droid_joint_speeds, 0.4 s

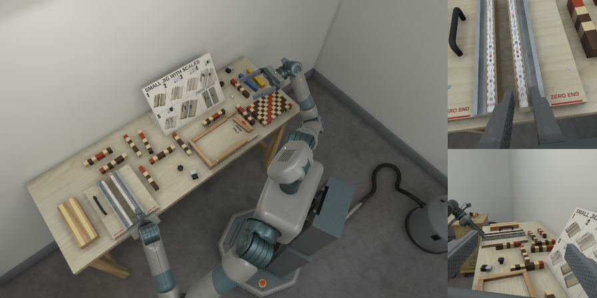R joints -10 46 59 118 -53 82 -27, 403 -456 304, 60 80 -7, 78 -60 -19, 128. L joints 26 44 -17 126 -131 87 17, 606 282 59, 57 -26 -78, -42 -91 0, 24. Torso joints 698. Base. Camera 106 477 1472, 19 -43 -88, -90 -44 2

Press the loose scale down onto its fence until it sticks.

[0.00, 0.00, 0.00, 0.00, 0.00, 0.00, 0.00, 0.00, 0.28, -0.10, -0.08, -0.12, 0.04, 0.13, 0.02, 0.81, 0.000, 0.000, 0.000, 0.000]
